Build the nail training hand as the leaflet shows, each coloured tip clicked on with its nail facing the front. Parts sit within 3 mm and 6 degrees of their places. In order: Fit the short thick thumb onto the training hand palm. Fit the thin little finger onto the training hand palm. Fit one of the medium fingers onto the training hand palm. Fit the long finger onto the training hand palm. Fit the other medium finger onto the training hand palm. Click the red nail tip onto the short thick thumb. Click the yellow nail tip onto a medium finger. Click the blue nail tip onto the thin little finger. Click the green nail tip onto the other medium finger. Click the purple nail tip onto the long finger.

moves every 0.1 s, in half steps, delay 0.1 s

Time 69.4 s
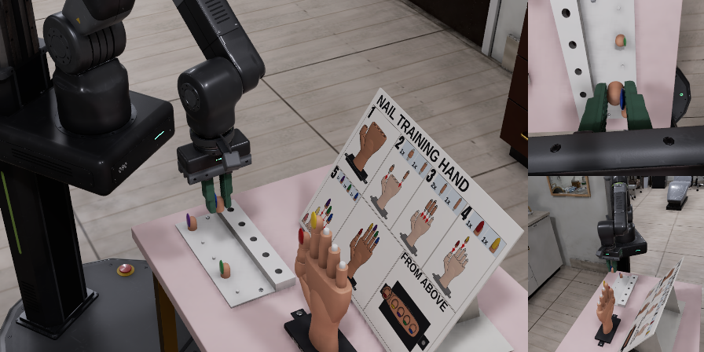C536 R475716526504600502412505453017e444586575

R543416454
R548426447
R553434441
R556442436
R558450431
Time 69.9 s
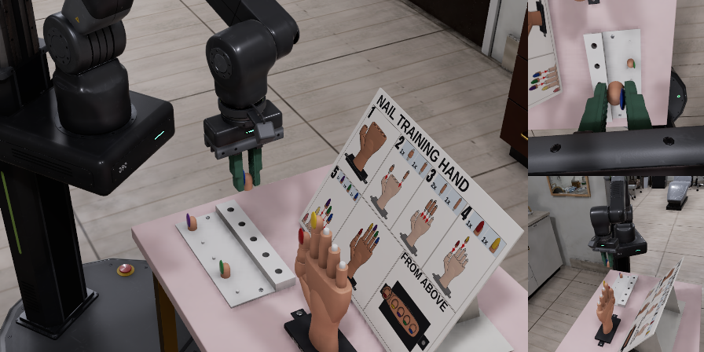C536 R488695512504600503412505453017e442585576

R561458429
R564466427
R566472425
R566478425
R566490425
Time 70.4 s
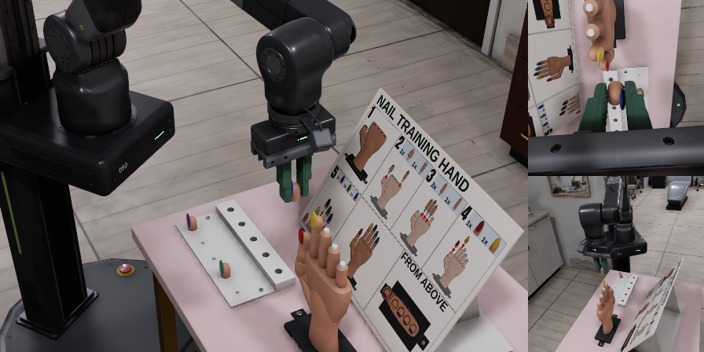C536 R506685491504600503412505453017e453595563

R564504427
R556524438
R541542455
R521546476
R508540491
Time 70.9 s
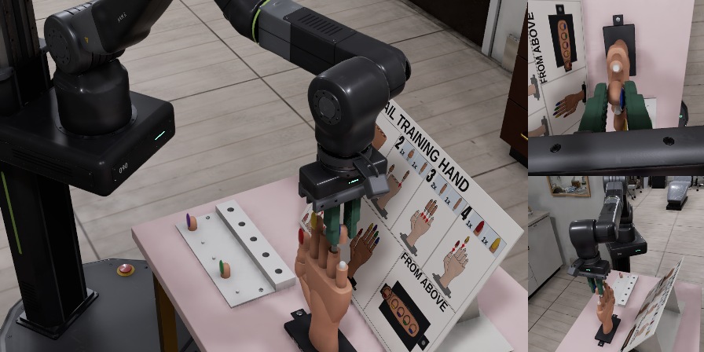C536 R521691474504600503412505453017e467615549

R500520500
R500506503
hold
hold
R500510503
R500520503
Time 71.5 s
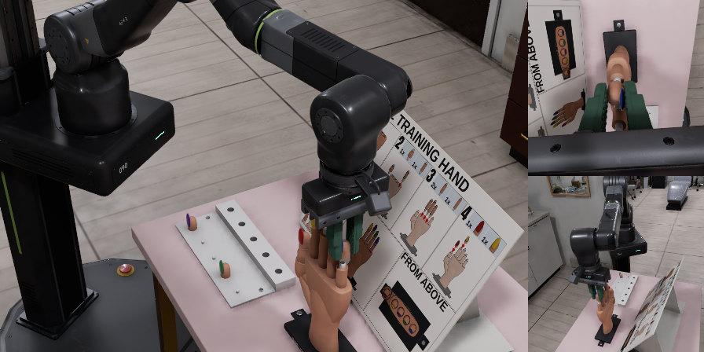C536 R521695473504600503412505453017e468618547

R500522503
R498518501
R497516502
R498520504
R500522503
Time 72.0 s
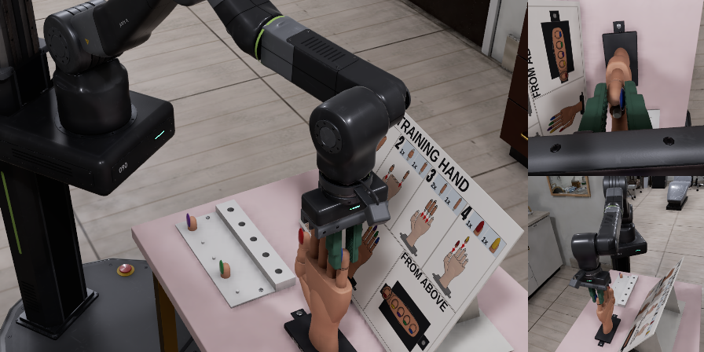C536 R521700473504600502412505453017e469619546

R500520503
hold
hold
R498504501
R500496503
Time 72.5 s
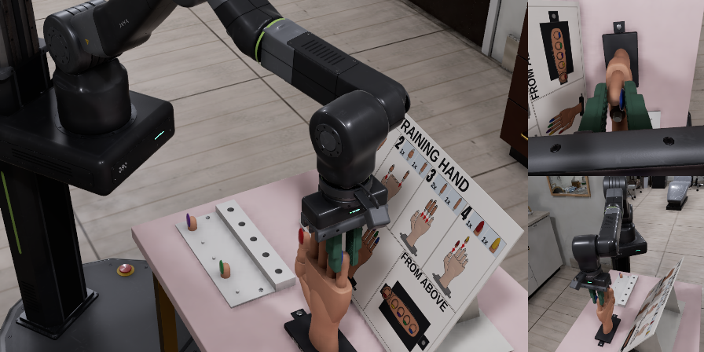C536 R522701473504600502412505453017e469620546

R500494503
hold
R497496502
hold
hold
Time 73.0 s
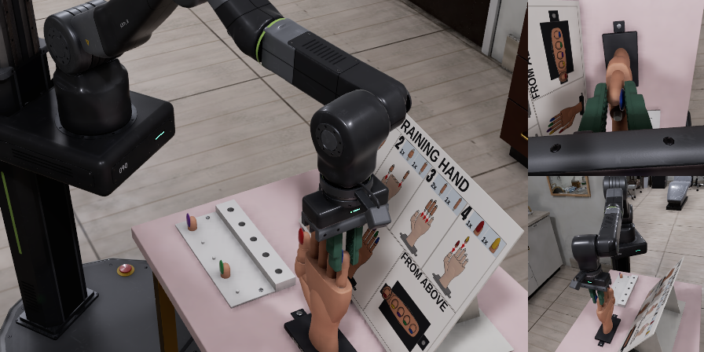C536 R522701473504600503412505453017e469620546

hold
R500500503
R500502503500500500523
R500502503
hold
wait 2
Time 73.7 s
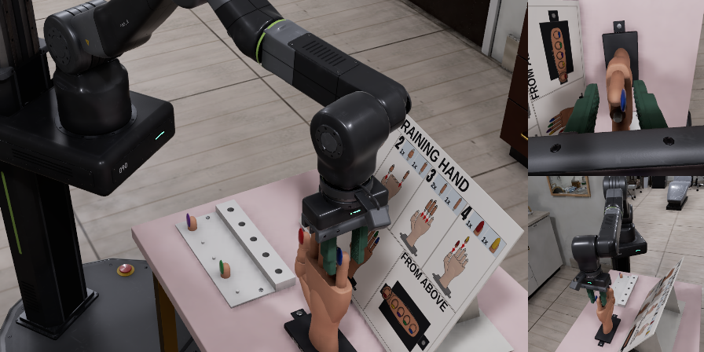C536 R522701473504600503412505453040e469620546

hold
R498478504
R497454505
R493430508
R490416510
R482416519
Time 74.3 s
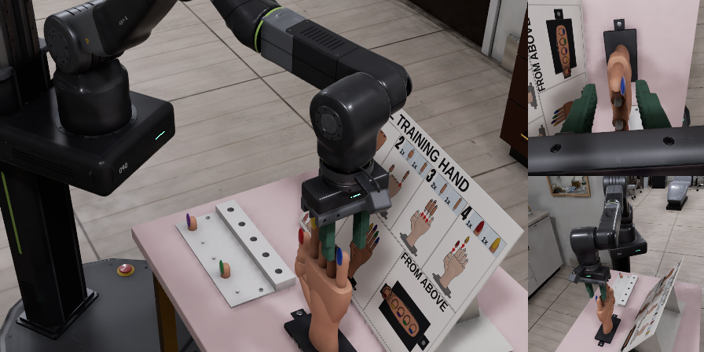C536 R521692473504600503412505453040e467617548

R473428531
R462456542
R456488550
R448522556
R443544560
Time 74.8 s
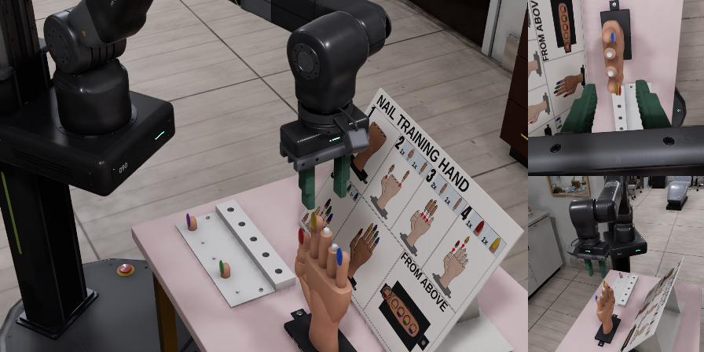C536 R513678482504600503412505453040e459603557

R443556560
R444560562
R446564560
R446564558
R449566555
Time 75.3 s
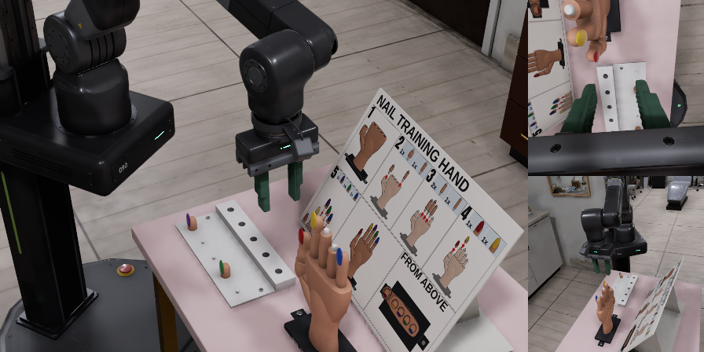C536 R497694498504600503412505453040e450593566

R451570554
R452572553
R453574550
R457578546
R461582541
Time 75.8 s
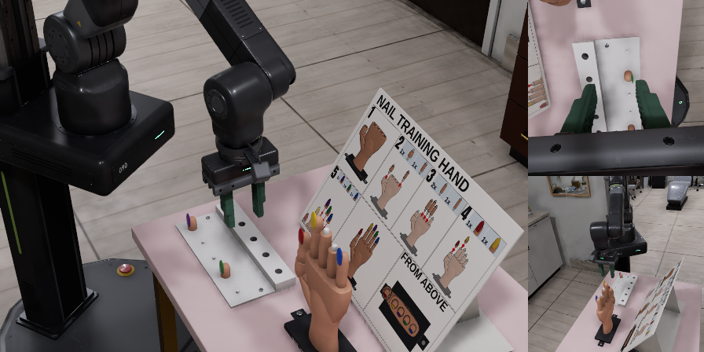C536 R484714513504600503412505453040e448591568

R469584535
R477580526
R487564515
R493544508
R497520502
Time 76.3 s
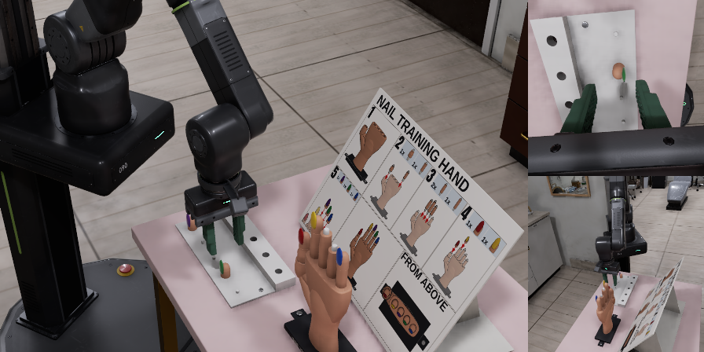C536 R476736520504600503412505453040e455597561

R497504502
hold
hold
R500512500
R500526500
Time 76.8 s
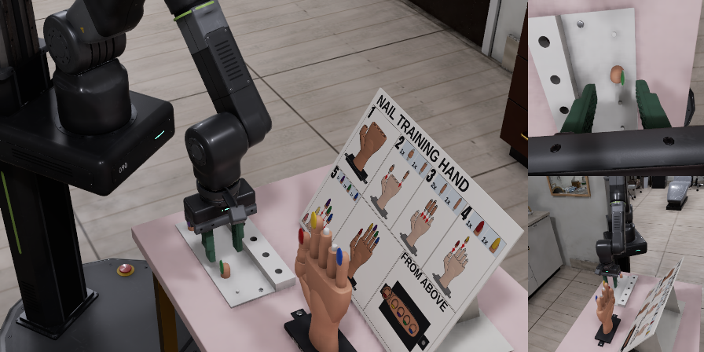C536 R476739521504600503412505453040e456599560

R498536501
R500538503
R500534503
R498526501
R498514501
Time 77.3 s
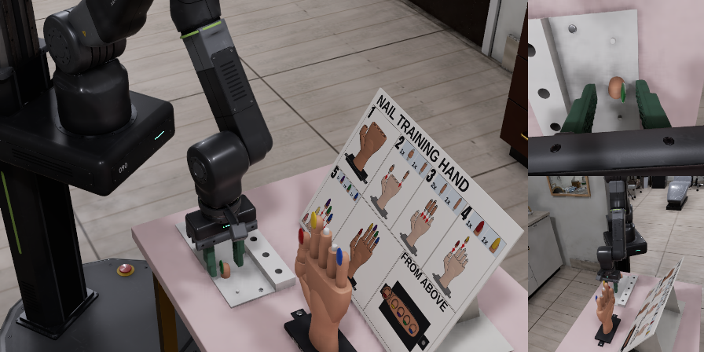C536 R476748521504600503412505453040e461605555

hold
hold
R500500503500500500460
hold
R498498501
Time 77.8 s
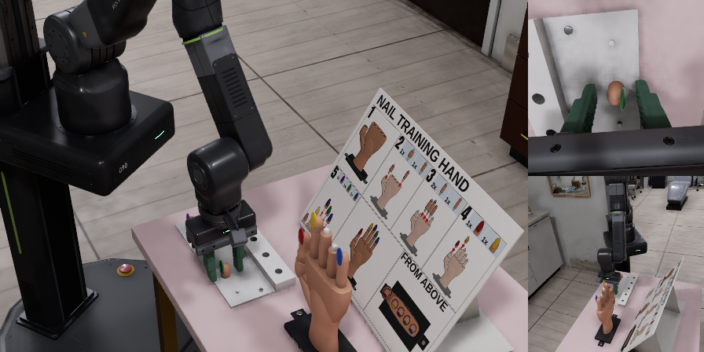C536 R476751521504600503412505453040e462607554

hold
hold
hold
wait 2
R500478503
R500454500
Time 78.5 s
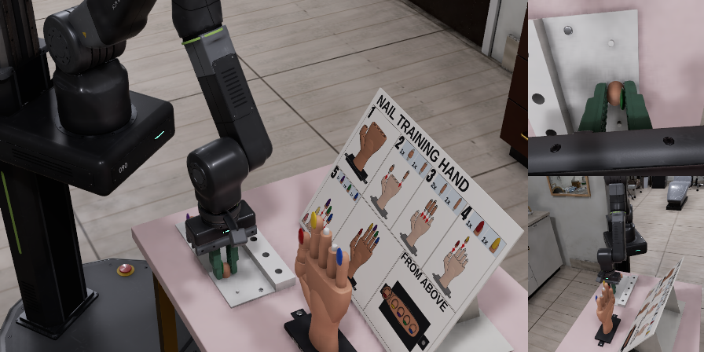C536 R476750521504600503412505453017e462607554

R500430500
R502412499
R506402495
R511398491
R516400485
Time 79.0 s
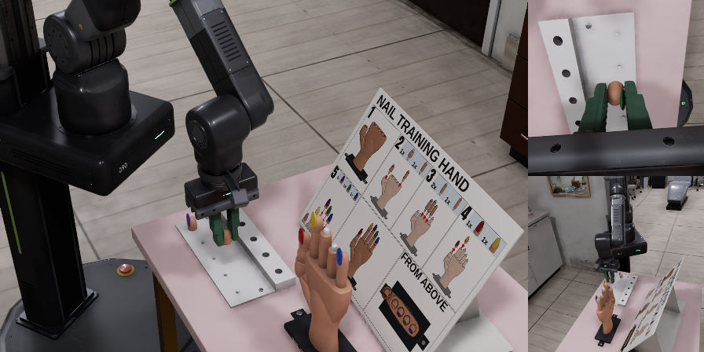C536 R477728519504600503412505453017e452595564

R521402478500500500500
R527404473
R535408467
R543418458
R549426452
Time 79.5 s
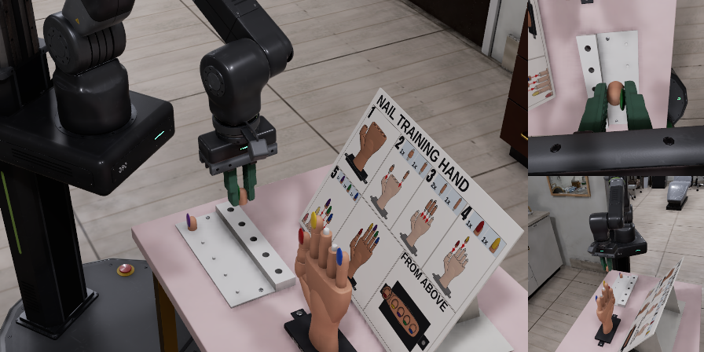C536 R485701512504600503412505453017e444587573

R555438444
R561446439
R566460435
R568470431
R568480431
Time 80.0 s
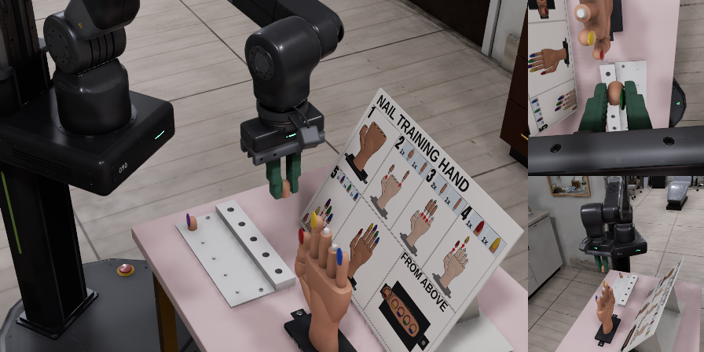C536 R502686495504600503412505453017e450593566

R568488434
R556506446
R542524459
R523534477
R509536493
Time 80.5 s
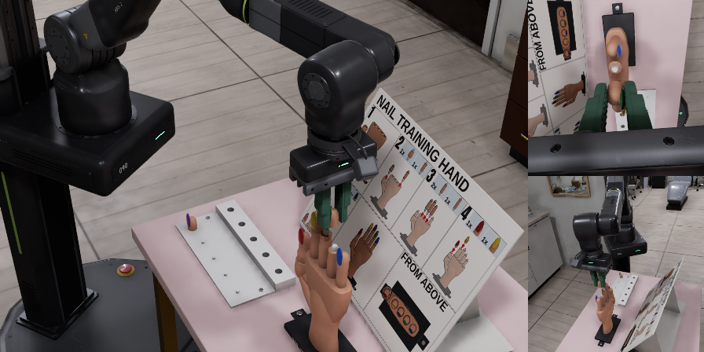C536 R518688479504600503412505453017e463609553

R503522500
hold
hold
R500510503
R500522503
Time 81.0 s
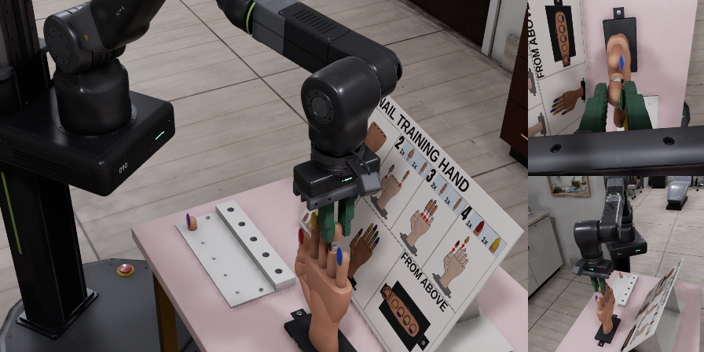C536 R519692478504600503412505453017e465612551

R500524503
R497518502
R497516502
R500520503
R500522503
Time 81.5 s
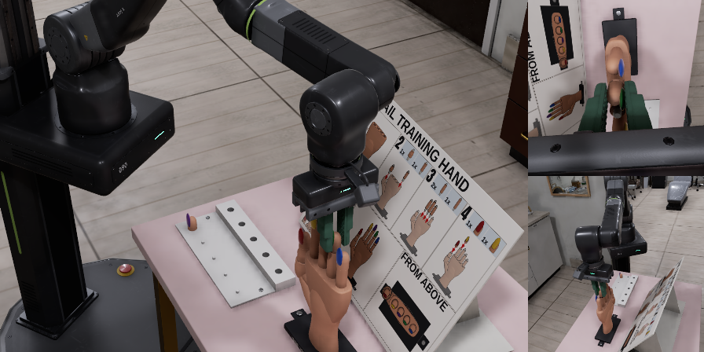C536 R519697478505600502412505453017e466613551

R500520503
hold
hold
R500504503
R500496503
hold
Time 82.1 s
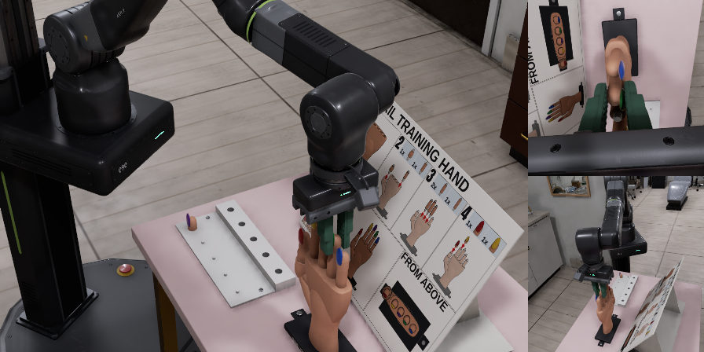C536 R519698478504600503412505453017e466613550

hold
R497496502
hold
hold
R500496503
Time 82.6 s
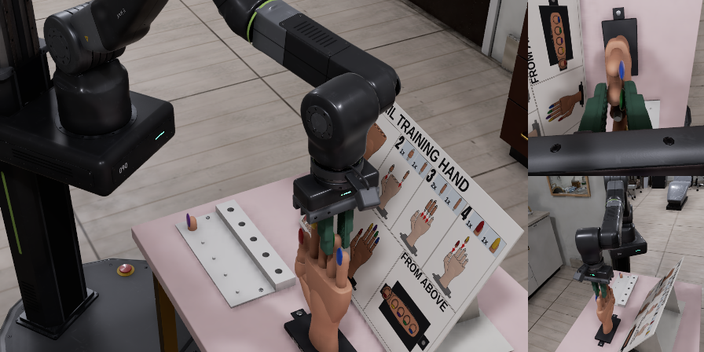C536 R519698478504600503412505453017e466613551

hold
R500496503
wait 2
R500500503
R500502503500500500523
hold
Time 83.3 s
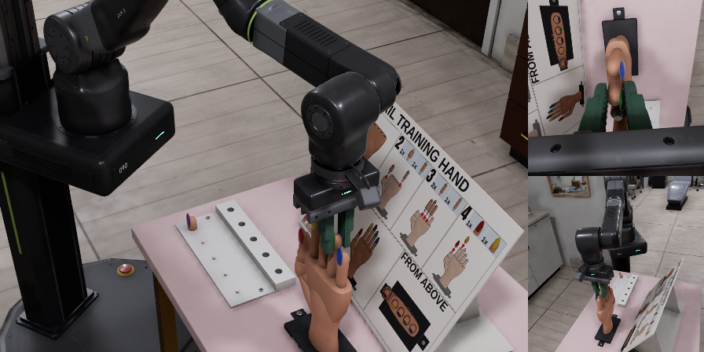C536 R519698478504600503412505453017e466613551

hold
hold
hold
hold
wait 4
R497500502
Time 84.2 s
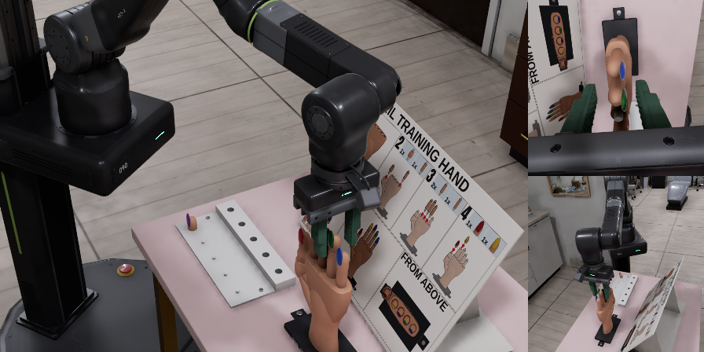C536 R519698478504600503412505453040e466613551

hold
hold
hold
R500478503
R498454504
R493430511
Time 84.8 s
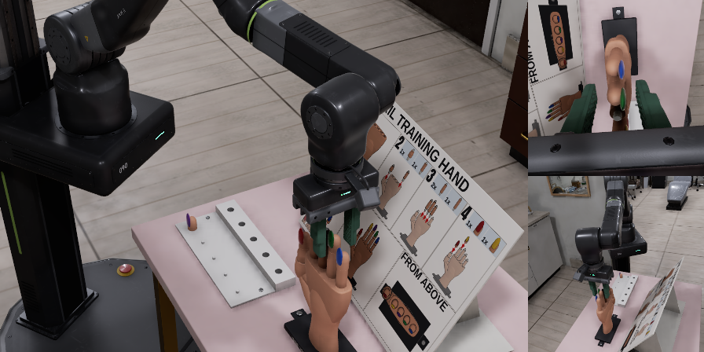C536 R519696478504600503412505453040e466613551

R488418517
R480428526
R470454536
R461488548
R454520559
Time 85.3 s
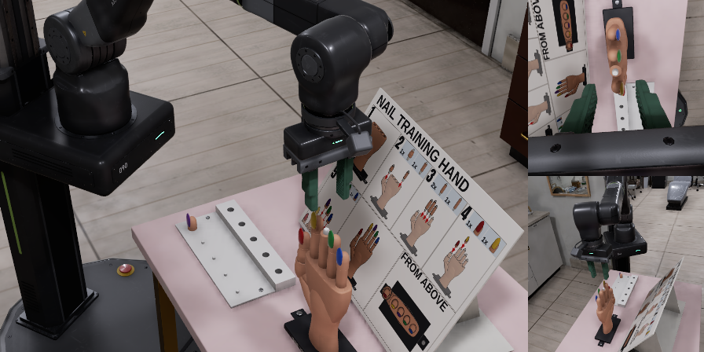C536 R514679484504600503412505453040e460603557

R449542565
R446552570
R444556572
R445558569
R445558569
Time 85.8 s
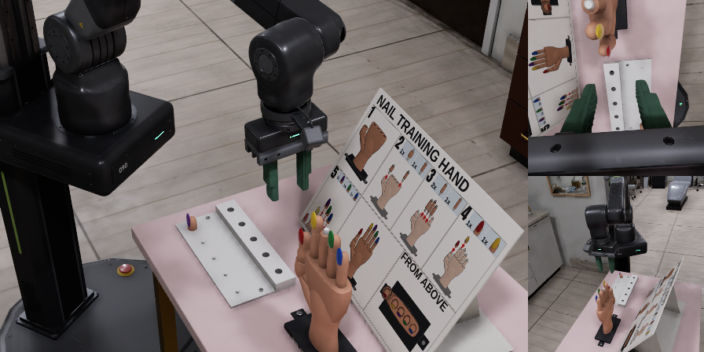C536 R500691501504600503412505453040e450591568

R445558569
R446556570
R446558570
R445558569
R445558569
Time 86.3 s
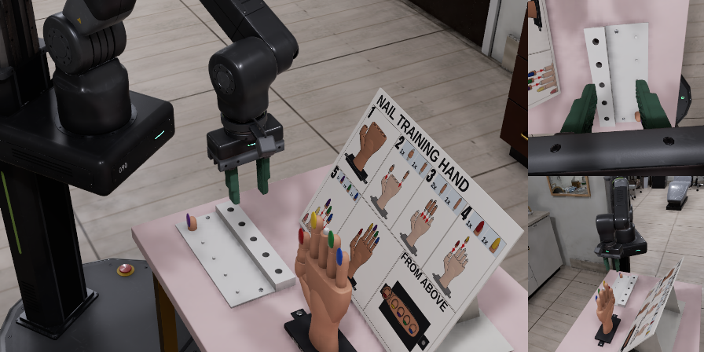C536 R485707520504600503412505453040e445586575

R446558568
R446560568
R446560568
R446560568
R448558564
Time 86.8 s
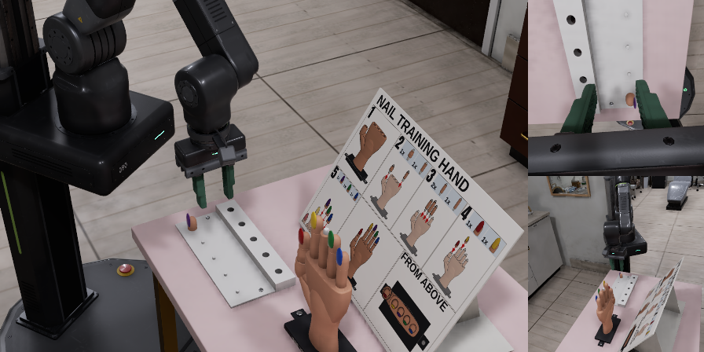C536 R470725539504600503412505453040e445586578

R453556557
R465546543
R477532529
R488516514
R497504505
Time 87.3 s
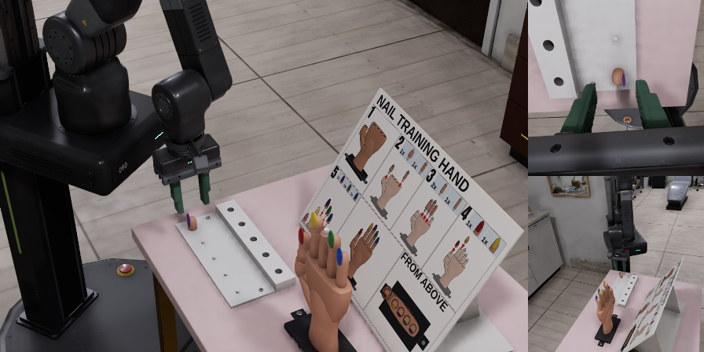C536 R459738552504600503412505453040e453590574

hold
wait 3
R500500500
hold
R500500500
hold
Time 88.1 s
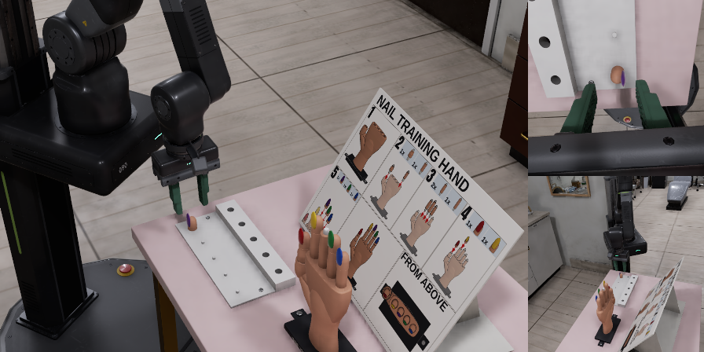C536 R459739552504600503412505453040e453591574

hold
R498514501
R498528501
R500536500
R500538500
R500534500
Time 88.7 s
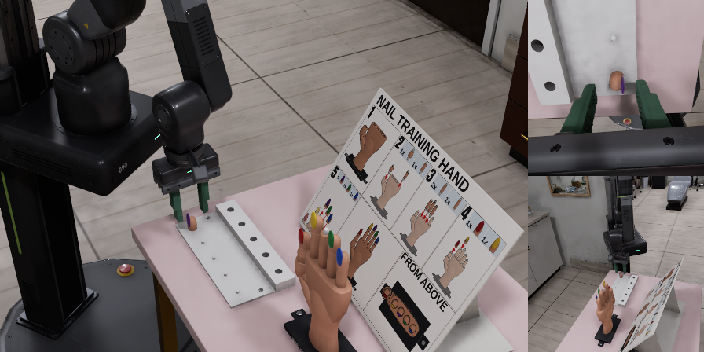C536 R459744552504600503412505453040e458595570

R498526501
R498514501
R498504501
hold
R498500501500500500460
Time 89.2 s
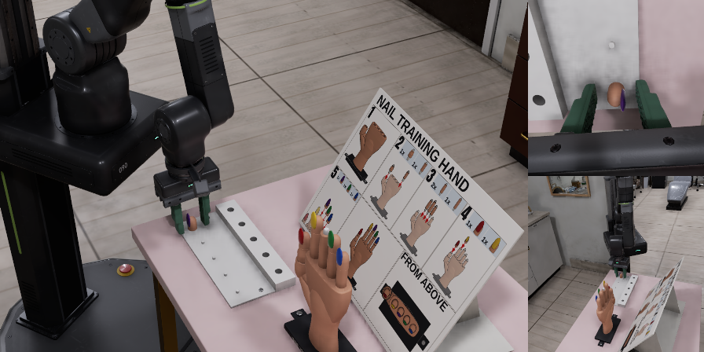C536 R459751552504600503412505453040e463601566

hold
R498498501
hold
hold
hold
hold
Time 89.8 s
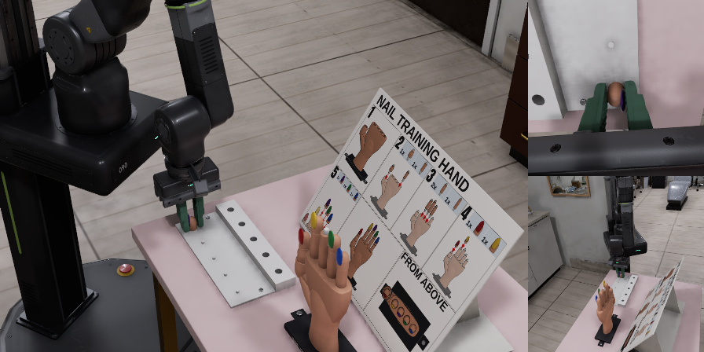C536 R459751552504600503412505453017e463600566

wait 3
R498478501
R502454499
R512434486
R525422470
R537422456
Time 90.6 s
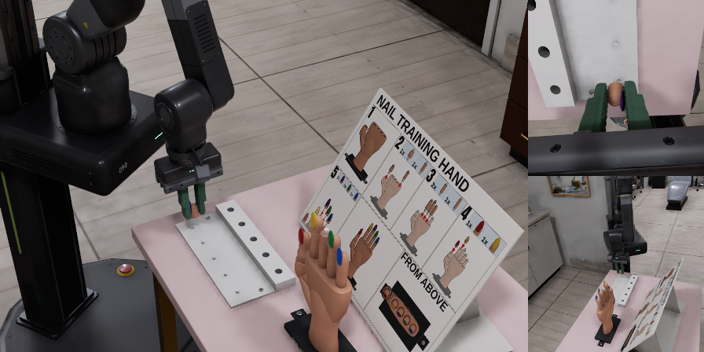C536 R461739550504600503412505453017e456593571

R544426445
R547430440
R550432438
R553432438
R553432438
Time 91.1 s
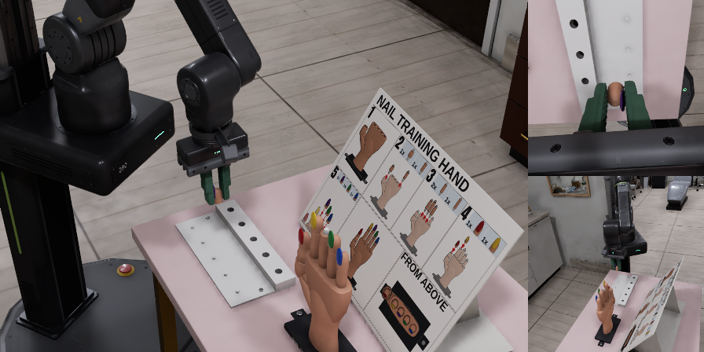C536 R474719534504600503412505453017e444585578

R550434438
R550436438
R552438436
R553438435
R553438435
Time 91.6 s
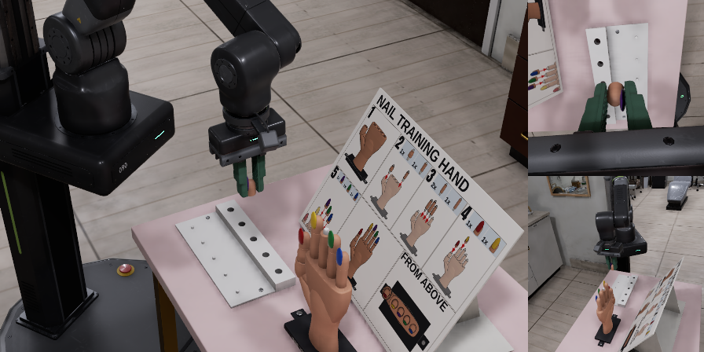C536 R489701516504600503412505453017e444586576

R555440434
R555444434
R557448433
R557456430
R557466430
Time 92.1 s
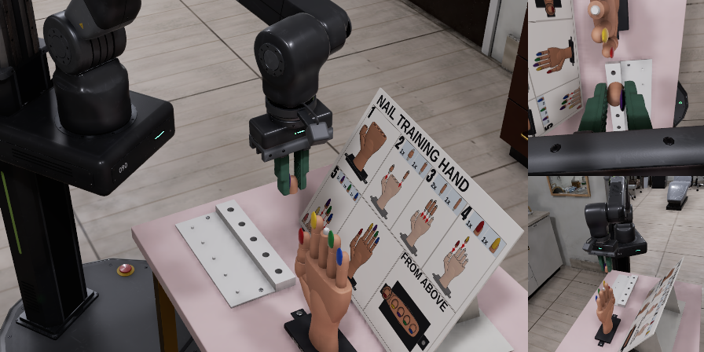C536 R505685497504600503412505453017e452593567

R550488440
R538512455
R522528473
R507534489
R502522499
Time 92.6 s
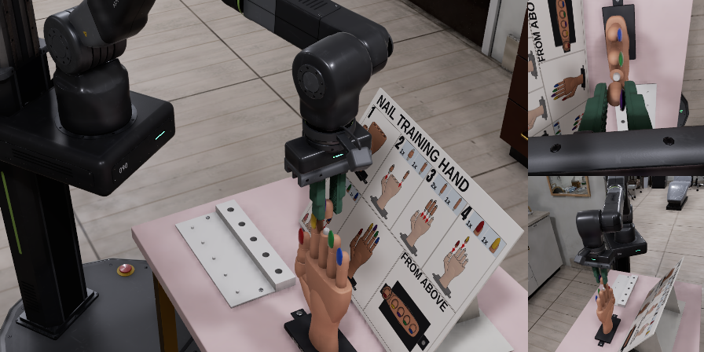C536 R516687483504600503412505453017e461605556

hold
hold
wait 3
R498496504
hold
R498498504
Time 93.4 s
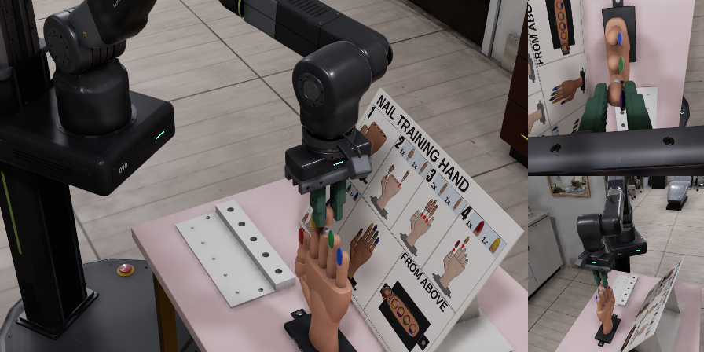C536 R516689483504600503412505453017e462606555

hold
hold
R500508503
R500520503
R500524503
R500520503
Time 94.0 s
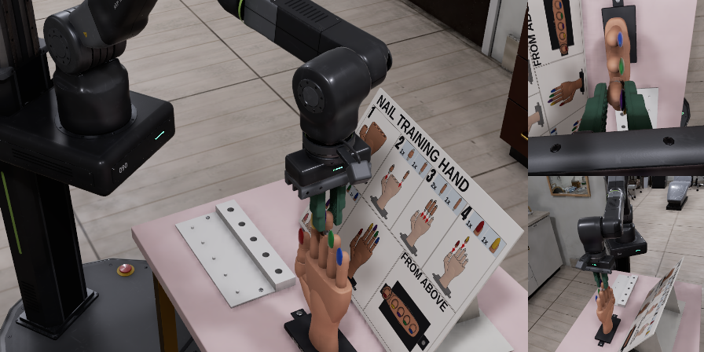C536 R516692483504600503412505453017e462607555

R498516504
R498520504
R500522503500500500500
R498520501
hold
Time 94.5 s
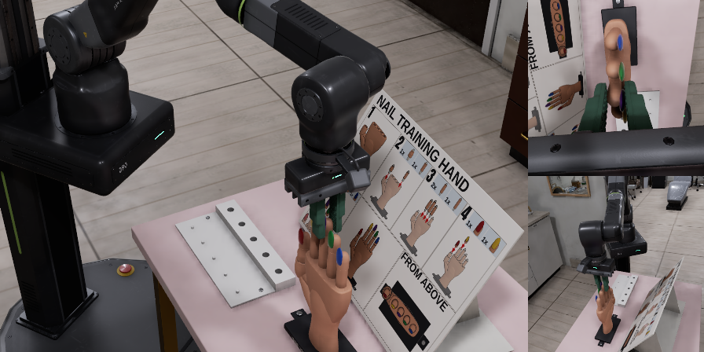C536 R516695483505600502412505453017e463607555

hold
R500504503
R500496503
R497494502
R497494502
hold
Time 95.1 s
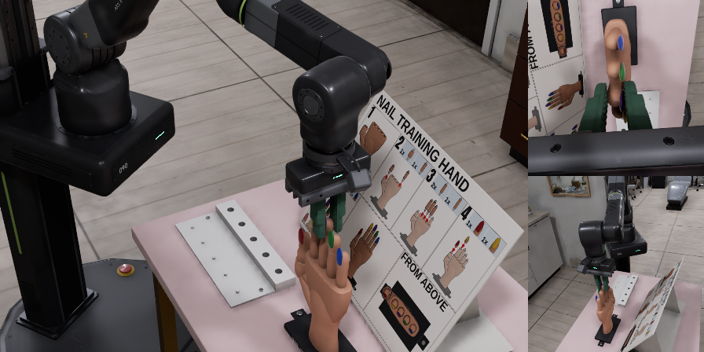C536 R516694483504600503412505453017e463607555

hold
R500500503
R500504503500500500523
hold
hold
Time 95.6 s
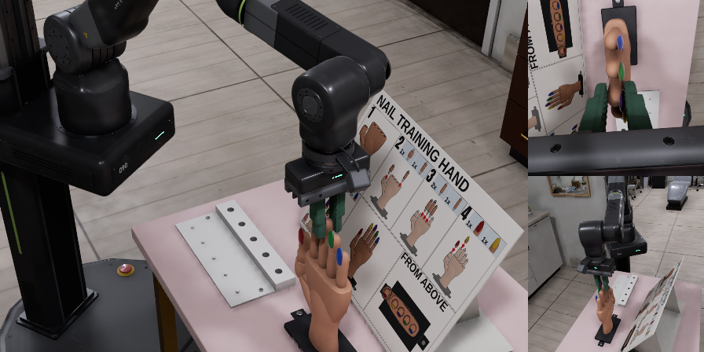C536 R516695483504600503412505453017e463607555

hold
hold
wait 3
R498480501
R497460502
R497442505
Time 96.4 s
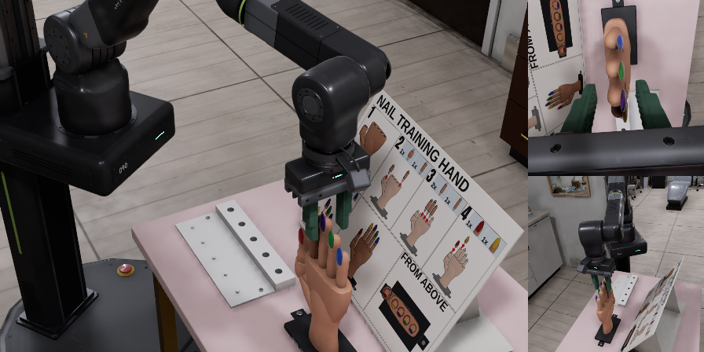C536 R516693483504600503412505453040e463607555

R492434509
R480440520
R466456534
R451472551
R440484563
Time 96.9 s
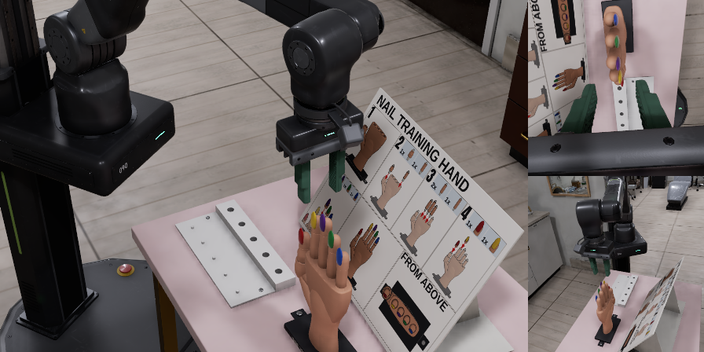C536 R512679487504600503412505453040e457599560

R437488565
R442490559
R456494545
R471496531
R485498517
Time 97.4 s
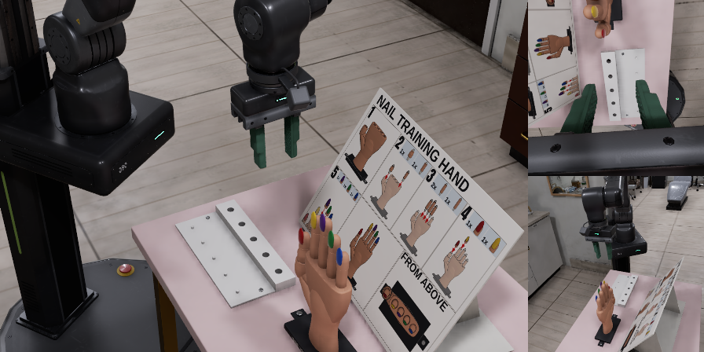C536 R496676503505600502412505453040e444587573

R493498508
hold
hold
hold
hold
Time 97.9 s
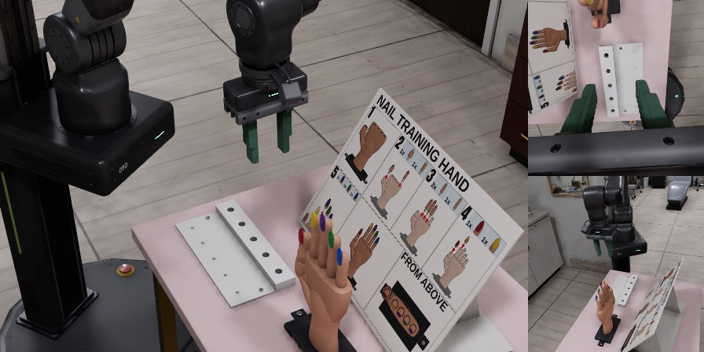C536 R495676505504600503412505453040e442586575

hold
hold
hold
hold
